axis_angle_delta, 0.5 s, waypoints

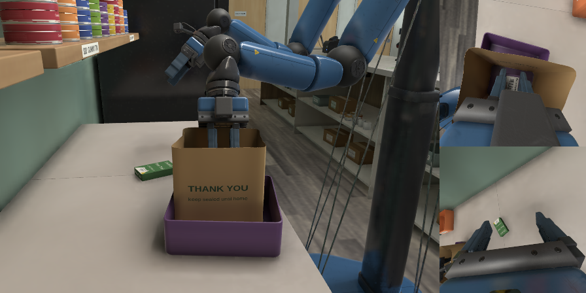R 675 1 233, 66 24 -71, -4 -93 -36, 94. L 583 469 133, 5 52 -85, 100 -9 0, 29. Camera 671 1086 374, -12 -94 -32, -99 13 0

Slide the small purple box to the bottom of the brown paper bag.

right position: 0.0 0.0 0.0; rotation: 0.95 0.30 0.13 0.1
left position: -0.1 -0.2 -2.5; rotation: -0.38 -0.65 -0.66 0.1; gripper: 4.4
